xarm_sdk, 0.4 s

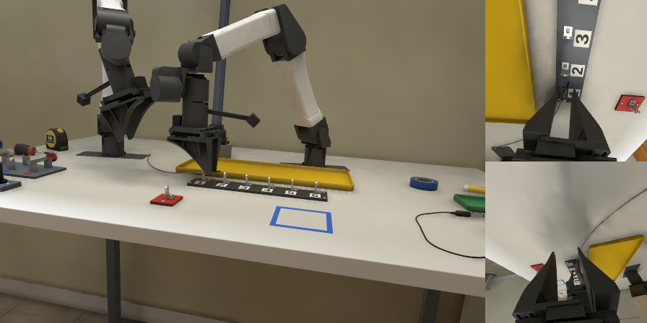R 270 -188 92, 6 34 -94, -97 22 1, 40. L 314 24 37, 0 0 -100, 95 -31 0, 24. Camera 1058 106 210, -98 -2 -20, -3 100 5
right.set_servo_cartesian([270.1, -188.3, 92.2, 179.1, 20.5, -103.2])
right.set_gripper_position(458)
left.set_servo_cartesian([314.3, 23.6, 36.5, -180.0, 0.2, 72.1])
left.set_gripper_position(268)

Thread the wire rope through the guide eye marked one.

right.set_servo_cartesian([269.9, -188.3, 92.0, 179.2, 20.5, -103.1])
left.set_servo_cartesian([313.6, 23.6, 36.5, -179.9, 0.1, 72.1])
left.set_gripper_position(18)
